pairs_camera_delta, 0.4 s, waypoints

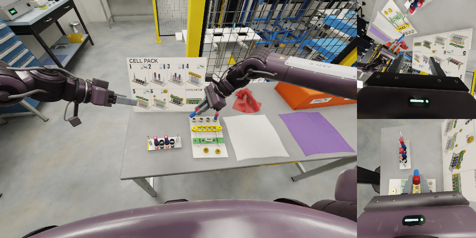R 90 -40 597, -59 53 60, -10 -80 60, 17. L -181 -68 475, 65 7 76, -71 -30 64, 68. Base. Head -6 53. Camera 624, 0 -60 -80

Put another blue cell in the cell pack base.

R: position x=-36 y=+10 z=-36 rotation rx=-2.4 ry=-14.7 rz=+11.1 grip=-17 | L: position x=+27 y=+20 z=+5 rotation rx=+11.5 ry=+14.2 rz=+2.5 grip=-8 | base forward=+0 left=+0 turn_left=+0.0
